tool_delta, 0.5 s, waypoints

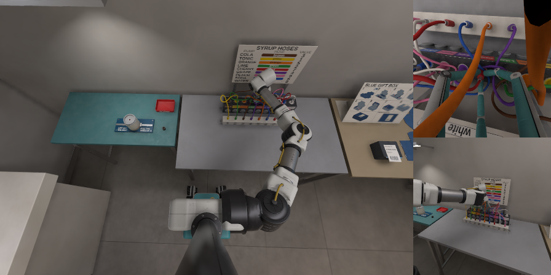R 377 1041 702, 17 97 14, -89 9 45, 9, tips 0 -10 198, 6 6 197, -14 3 199. Base. Head 0 68. Camera 1169, 0 93 38, 100 0 0

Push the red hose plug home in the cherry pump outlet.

R497499487500500500531t500484502i520508504m494508500 B500500500
